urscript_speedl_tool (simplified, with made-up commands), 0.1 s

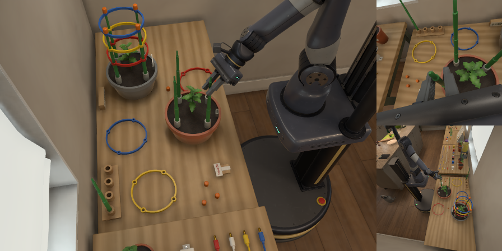R 58 881 745, -62 72 -31, -45 0 89, 18. Base. Camera 1213, -1 83 56, 100 1 0

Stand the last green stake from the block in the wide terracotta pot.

speedl(in_tool([-0.036, 0.000, -0.084, 0.00, 0.00, 0.00]), a=5)
rq_move(180)
set_base([0.000, 0.000, 0.00])
